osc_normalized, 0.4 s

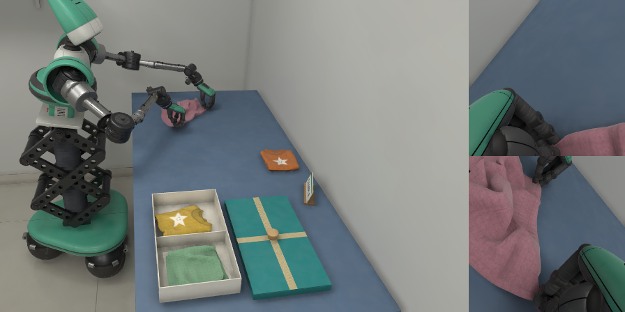R 497 -63 39, 0 1 -100, 88 47 0, 0, tips 12 45 122, 21 45 124, 3 52 128, -13 47 122, -27 49 109. L 692 161 17, -1 1 -100, -91 40 1, 0, tips 14 -37 126, 21 -52 126, 4 -48 126, -12 -47 122, -28 -49 109. Base. Camera 325 -1895 990, 22 82 -52, 97 -22 7

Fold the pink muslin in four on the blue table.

[0.000, 0.000, 0.000, 0.000, 0.000, 0.000, 1.00, 0.000, 0.000, 0.000, 0.000, 0.000, 0.000, 0.000, 0.000, 0.000, 0.000, 0.000, 0.000, 0.000, 0.000, 0.000, -0.001, 0.002, 0.005, -0.005, 0.011, 0.000, 1.00, 0.034, -0.244, -0.158, -0.017, 0.132, -0.071, 0.008, 0.072, -0.041, 0.000, 0.000, 0.000, 0.000, 0.000, 0.000, 0.000, 0.000, 0.000]
